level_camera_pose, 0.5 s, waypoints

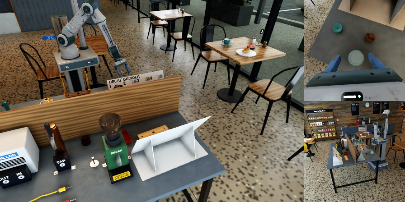R -243 814 1540, 37 87 -32, -66 1 -75, 87. Base. Camera 949, 0 58 81, 100 1 0
R439703635537587468434501425087 B500500500

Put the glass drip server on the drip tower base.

R439713634537587468434501425087
